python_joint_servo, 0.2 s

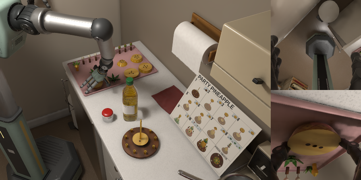R joints 20 97 -77 115 -20 11 -56, 271 -406 27, 14 45 -88, -92 38 5, 86, tips 0 -55 145, 23 92 138, 0 49 147, -23 92 138. L joints 123 19 -124 92 -66 30 -110, 570 124 308, 0 0 -100, 0 -100 0, 126, tips 0 76 145, 23 -74 147, 0 -74 147, -23 -74 147. Torso joints 921. Base. Camera -814 -1051 1113, 69 24 -68, 33 -94 0
right.servo_j([0.350, 1.700, -1.349, 2.000, -0.354, 0.194, -0.981])
right.gripper.move(0.086)
right.move_thumb(0.000, -0.055, 0.145)
right.move_index(0.023, 0.092, 0.138)
right.move_middle(0.000, 0.049, 0.147)
right.move_ring(-0.023, 0.092, 0.138)
left.servo_j([2.139, 0.335, -2.170, 1.606, -1.159, 0.519, -1.924])
left.gripper.move(0.126)
left.move_thumb(0.000, 0.076, 0.145)
left.move_index(0.023, -0.074, 0.147)
left.move_middle(0.000, -0.074, 0.147)
left.move_ring(-0.023, -0.074, 0.147)
torso.move(0.921)
base.move(0.000, 0.000, 0.000)

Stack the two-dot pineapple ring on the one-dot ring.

right.servo_j([0.351, 1.702, -1.348, 2.002, -0.356, 0.194, -0.979])
right.gripper.move(0.072)
right.move_thumb(0.000, -0.049, 0.145)
right.move_index(0.023, 0.086, 0.142)
right.move_middle(0.000, 0.037, 0.147)
right.move_ring(-0.023, 0.086, 0.141)
